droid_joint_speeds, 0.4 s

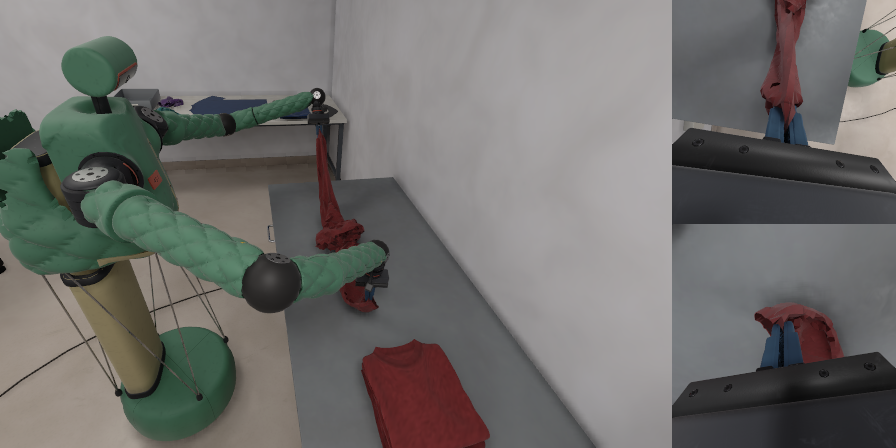R joints 91 45 -116 90 90 -64 -31, 832 -302 894, 0 0 -100, -97 23 0, 3. L joints 52 60 -31 77 95 -104 101, 808 613 1132, 0 -48 -88, -100 0 0, 3. Torso joints 785. Base. Camera 488 -1086 1814, 20 79 -58, 98 -21 5

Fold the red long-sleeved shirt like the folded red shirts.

[0.18, 0.15, 0.04, 0.10, 0.21, -0.10, 0.36, 0.95, 0.16, 0.06, -0.09, -0.01, 0.14, -0.06, 0.05, 0.96, -0.005, 0.000, 0.000, 0.000]
